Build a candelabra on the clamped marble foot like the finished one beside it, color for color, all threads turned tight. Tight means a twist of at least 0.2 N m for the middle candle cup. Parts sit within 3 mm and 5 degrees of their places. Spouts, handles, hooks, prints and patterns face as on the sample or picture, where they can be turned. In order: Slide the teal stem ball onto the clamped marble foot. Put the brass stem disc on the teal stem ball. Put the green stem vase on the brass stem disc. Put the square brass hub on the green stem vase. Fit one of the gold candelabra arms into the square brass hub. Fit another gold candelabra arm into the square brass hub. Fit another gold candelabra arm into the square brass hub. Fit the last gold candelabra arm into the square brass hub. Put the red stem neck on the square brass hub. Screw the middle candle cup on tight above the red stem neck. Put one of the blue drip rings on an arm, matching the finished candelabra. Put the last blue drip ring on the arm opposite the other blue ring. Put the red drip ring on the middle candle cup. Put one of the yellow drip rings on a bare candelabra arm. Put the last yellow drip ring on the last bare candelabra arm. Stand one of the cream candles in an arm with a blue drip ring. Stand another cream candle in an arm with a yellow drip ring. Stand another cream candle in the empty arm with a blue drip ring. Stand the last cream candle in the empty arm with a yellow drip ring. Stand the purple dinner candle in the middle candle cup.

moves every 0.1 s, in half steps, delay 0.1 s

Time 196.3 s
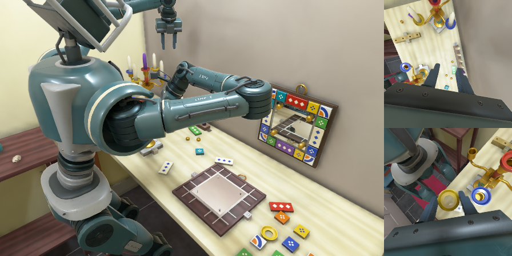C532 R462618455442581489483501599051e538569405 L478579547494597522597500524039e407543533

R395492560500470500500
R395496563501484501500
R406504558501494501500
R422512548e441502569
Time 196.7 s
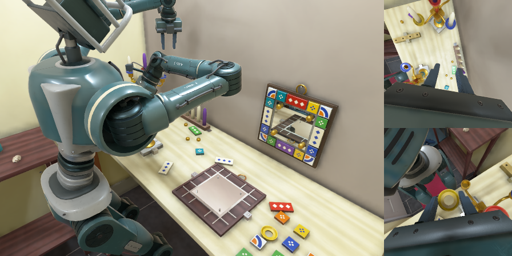C532 R439616468445580477463501593051e523569431 L478579547494598521597500524039e407543533

R449522534e462504541
R475526518e482510519
R493522507e493506507
R500512503e497502503
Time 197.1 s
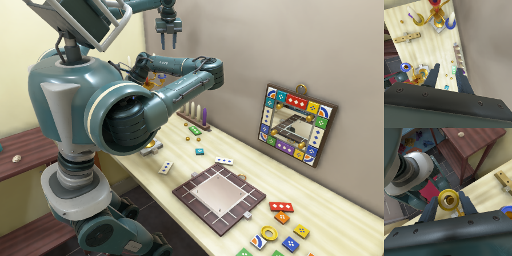C532 R429621474445580477463501593051e517570438 L478579547494598521597500524039e407543533

R501506501e500502500
Re500500500
R501500499
hold
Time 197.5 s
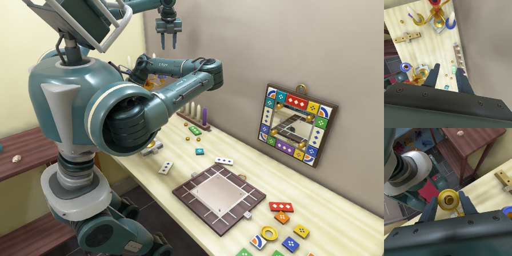C532 R430622474445580478463501593051e517570438 L478579547494598521597500524039e407543533

R500502500
R501512501
R503522500
R503522500
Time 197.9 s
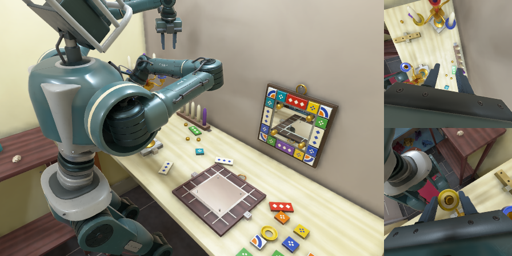C532 R430624474445580478464501593051e517572438 L478579547495598521597500524039e407543533

R501518499501500499500
R500510500
hold
hold
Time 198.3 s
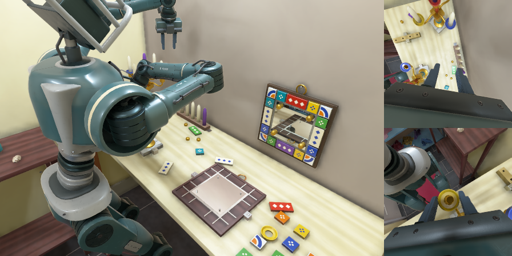C532 R430627474445581478464500593051e517573438 L478579547494598521597500524039e407543533

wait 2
R497502500500500500510
hold
R500500500
hold
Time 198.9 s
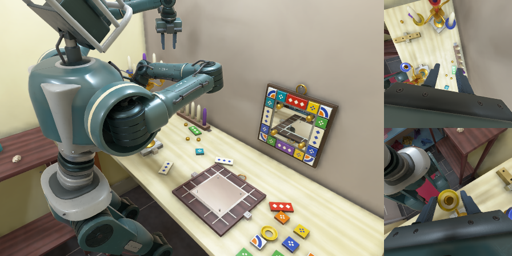C532 R430627474445581478464501593061e517573438 L478579547494598521597500524039e407543533

R503498500
R507488502
R517476503
R538464494
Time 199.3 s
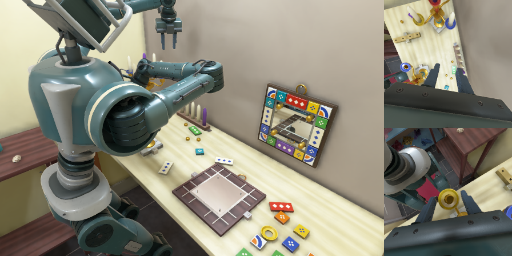C532 R432624474445581478464500593061e518572437 L478579547494598521597500524039e407543533

R561460481
R585470459
R601484441499502499500
R607496430500502497500e566496395
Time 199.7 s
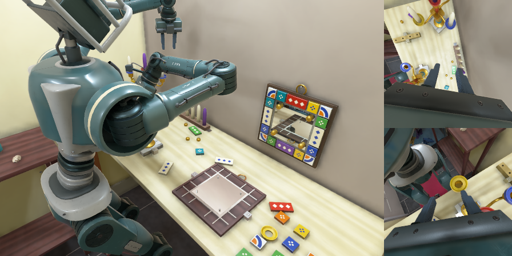C532 R449618466445581479464500593061e530570422 L478579547495598521597500524039e407543533

R606504426502502496500e557496386
R603512423502504496500e549504377
R604518421500504494500e539510373
R603522420500504494500e525512375
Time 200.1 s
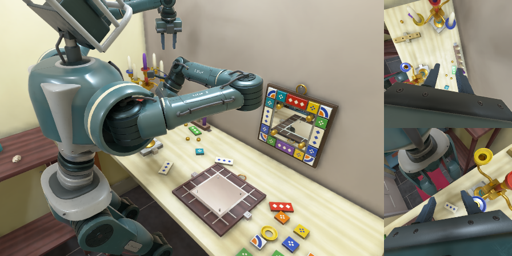C532 R472620450447583482467500595061e541570396 L478579547495598521597500524039e407543533

R602524421500504494503e514514375
R602526418500504494500e501514378
R602528418500504494500
R600530420500504494500
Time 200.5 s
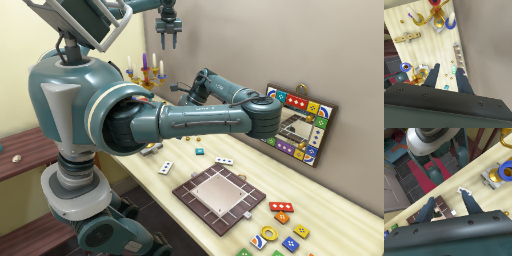C532 R494625433449585485471500596064e542574368 L478579547494598521597500524039e407543533

R599534421500504494500
R599536421500504494500
R599538418499504493500
R599542418499504493503e466508428
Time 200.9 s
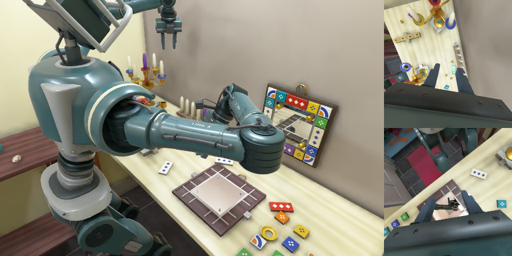C532 R515633415452587488475500597064e535578347 L478579547495598521597500524039e407543533

R597542420502504493500e468506440
R596544421502504493500e470508451
R595548420500504494500
R593552421499504493500
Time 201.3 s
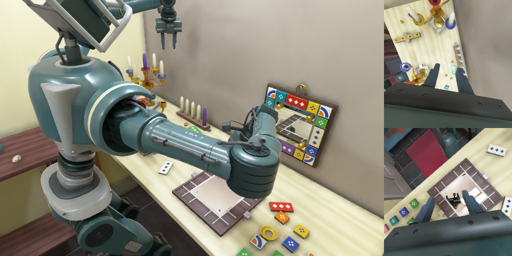C532 R536642398455589491478499598067e529580336 L478579547495598521597500524039e407543533

R593558421499504493500
R590562424
R586568428500502497500
R576576437
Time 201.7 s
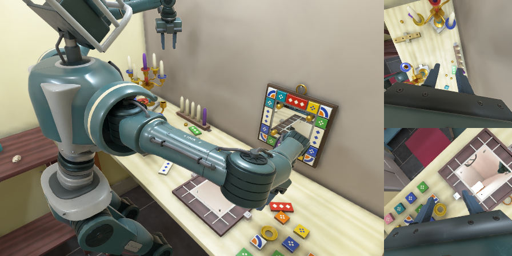C532 R555655382457590492481499598067e528582335 L478579547495598521597500524039e407543533

R561578448
R536566469
R516552488
R506532497
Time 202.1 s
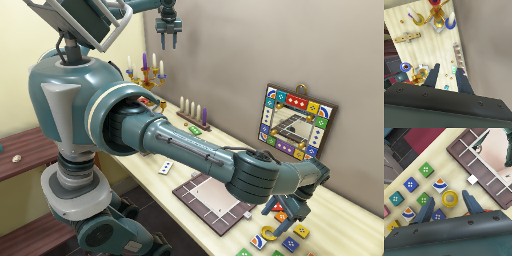C532 R564669374458590492481499598067e531586340 L478579547495598521597500524039e407543533

R503516500e505498509
R501508501500500497500
R501502501
hold
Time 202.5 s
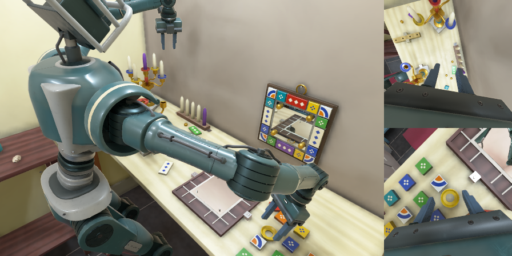C532 R564671374459591492481500598067e532586341 L478579547494598521597500524039e407543533

hold
R500514503
R500528506
R501532504
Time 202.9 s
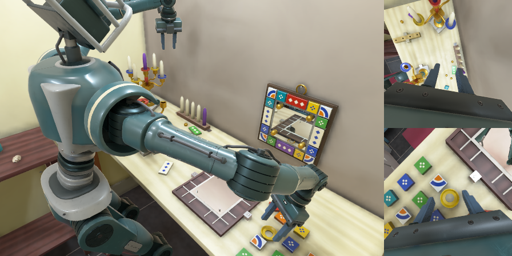C532 R564674375459591492481500598067e533587343 L478579547494598521597500524039e407543533

R500528500
R500516500
hold
hold
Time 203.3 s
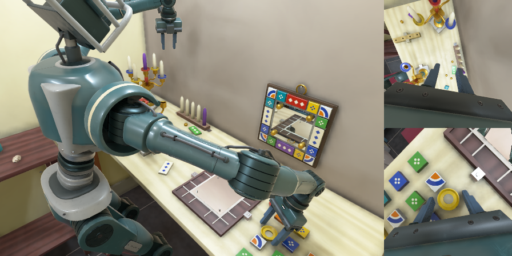C532 R564678375459591492481500598067e533588344 L478579547494598522597500524039e407543533

R500500500500500500481
hold
hold
hold
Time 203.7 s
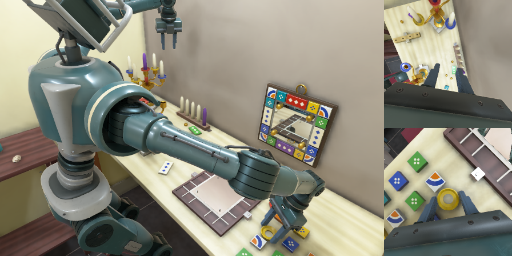C532 R564678375459591492481500598051e533588344 L478579547494598521597500524039e407543533

hold
hold
R500486500
R499470501
R493444512
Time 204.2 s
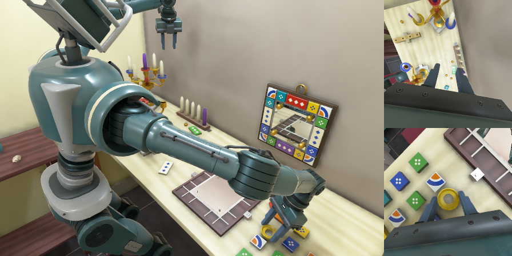C532 R564675375459591492481500598051e533587343 L478579547494598521597500524039e407543533

R484424524499502501500
R470412544499504501500
R457412562500508500500
R447420575500512500500
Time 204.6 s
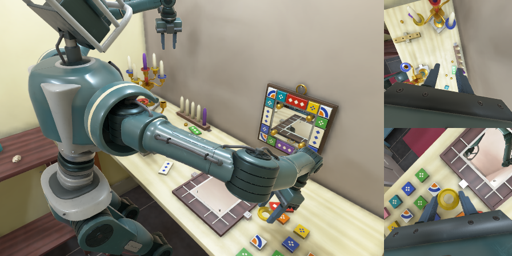C532 R558657384459591493484500599051e530582338 L478579547494598521597500524039e407543533

R442430582500516500500
R438438589500518503500e508486509
R438444591500520503500e514486517
R435448594501520501500e515488527
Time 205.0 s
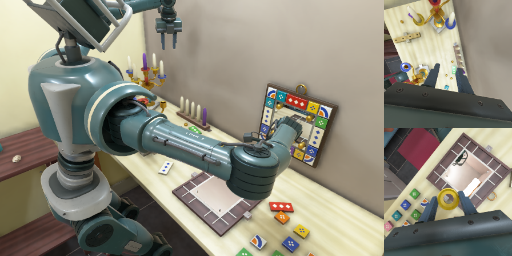C532 R545643403458591498497501600051e531580339 L478579547494597522597500524039e407543533

R435454594501520501500e517488533
R435456597500520500500e523486542
R435458597500520500500e524486549
R435462597501520501500e524482555
